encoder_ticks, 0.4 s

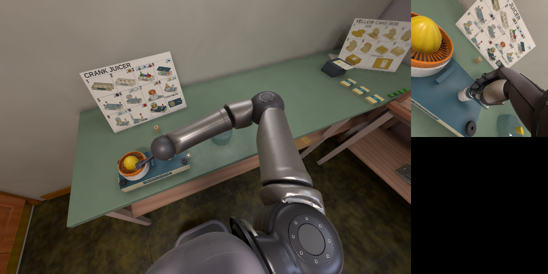R joints 95 31 73 121 -132 -79 99, 453 12 107, 1 0 -100, 100 -2 1, 0, tips 13 34 104, 20 46 105, 5 47 105, -8 34 56. Torso joints 829. Base. Head -22 55. Camera 116 -28 632, 53 -21 -82, -37 -93 0
3126,2405,2882,3423,541,1152,3175,0,13,34,104,20,46,105,5,47,105,-8,34,56,829,0,0,2048,1798,2673

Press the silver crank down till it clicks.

3109,2401,2864,3410,525,1165,3180,0,15,51,95,18,37,101,4,37,100,-8,34,54,828,0,0,2048,1799,2672
